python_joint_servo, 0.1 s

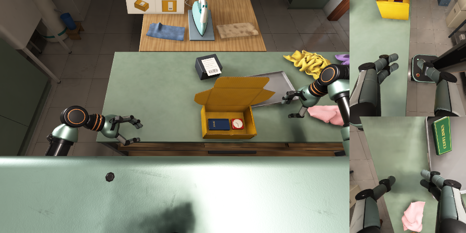R joints 6 49 83 49 -92 -5, 436 -528 961, 0 1 -100, 100 0 0, 53, tips 0 -35 145, 12 35 147, -12 35 147. L joints -20 27 120 69 -85 15, 315 158 978, 1 -71 -70, -100 -2 0, 40, tips 0 29 146, 12 -28 147, -12 -28 147. Torso joints 861. Base. Head 0 66. Camera 110 -1 1600, 41 0 -91, 0 -100 0
right.servo_j([0.109, 0.857, 1.456, 0.862, -1.604, -0.084])
right.gripper.move(0.053)
right.move_thumb(0.000, -0.035, 0.145)
right.move_index(0.012, 0.035, 0.147)
right.move_middle(-0.012, 0.035, 0.147)
left.servo_j([-0.350, 0.475, 2.091, 1.210, -1.480, 0.261])
left.gripper.move(0.040)
left.move_thumb(0.000, 0.029, 0.146)
left.move_index(0.012, -0.028, 0.147)
left.move_middle(-0.012, -0.028, 0.147)
torso.move(0.861)
base.move(0.000, 0.000, 0.000)
head.move(0.002, 1.150)

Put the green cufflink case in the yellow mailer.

right.servo_j([0.374, 0.695, 1.165, 0.639, -1.624, -0.254])
right.gripper.move(0.054)
right.move_thumb(0.000, -0.036, 0.146)
left.servo_j([-0.350, 0.476, 2.089, 1.212, -1.479, 0.260])
left.move_thumb(0.000, 0.030, 0.145)
left.move_middle(-0.012, -0.028, 0.146)
head.move(0.004, 1.150)
